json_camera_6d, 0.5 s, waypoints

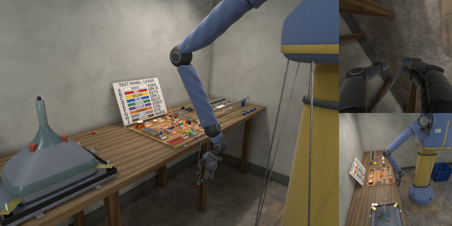R 187 382 1290, -33 79 51, 27 60 -75, 36, tips 0 -30 177, 15 28 178, -15 29 178. Base. Camera 1232, 0 -96 -29
{"arm": {"position": [0.187, 0.382, 1.290], "rotation": [0.904, 0.112, 0.413, 0.270, 0.600, -0.753], "gripper": 0.036, "thumb": [0.000, -0.030, 0.177], "index": [0.015, 0.028, 0.178], "middle": [-0.015, 0.029, 0.178]}, "base": [0.000, 0.000, 0.000]}

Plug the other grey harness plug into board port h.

{"arm": {"position": [0.175, 0.406, 1.286], "rotation": [0.902, 0.125, 0.413, 0.265, 0.594, -0.760], "gripper": 0.025, "thumb": [0.000, -0.023, 0.176], "index": [0.015, 0.023, 0.177], "middle": [-0.015, 0.023, 0.177]}, "base": [0.000, 0.000, 0.000]}
